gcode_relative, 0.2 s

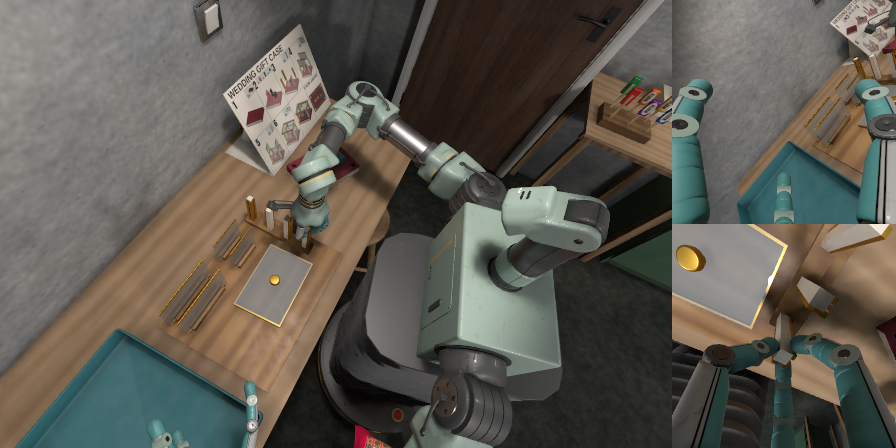R 411 -127 124, 0 0 -100, -23 -97 0, 16, tips 0 -15 146, 14 7 146, -14 7 146. L 458 338 321, 68 -73 -7, -73 -68 -10, 142, tips 0 82 147, 71 -41 147, -71 -41 147. Camera 332 302 928, 1 -50 -86, -96 -24 13

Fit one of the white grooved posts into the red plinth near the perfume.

T1 G91 G1 X0.0 Y0.0 Z0.0 A0.0 B0.0 C0.0 S1.0
